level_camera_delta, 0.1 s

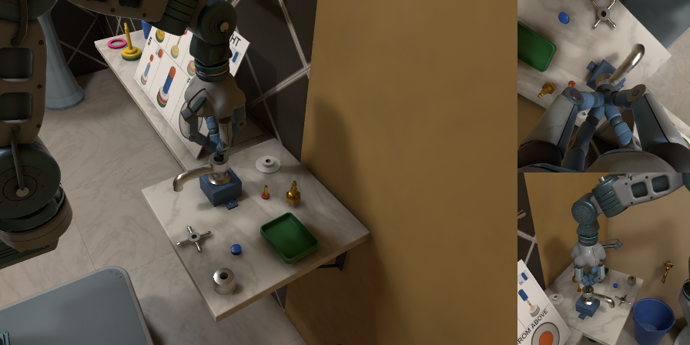R -73 562 666, 1 100 0, -42 1 91, 2, tips 0 -10 157, 13 0 155, 0 11 157, -9 0 157. Camera 705, 1 69 72, 100 -1 0

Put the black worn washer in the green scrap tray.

R528480469500491488498t500511494i489500494m500482489r515500491
